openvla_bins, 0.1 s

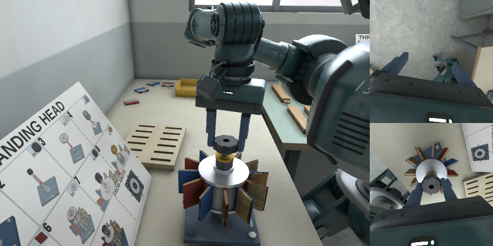R 78 35 495, 0 89 46, -95 -15 28, 46. L 487 281 59, 0 89 45, -90 -19 39, 110. Base. Camera 449, 0 -89 -45

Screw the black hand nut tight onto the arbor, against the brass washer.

128 127 128 128 128 128 73 128 128 128 128 128 128 255 128 128 128
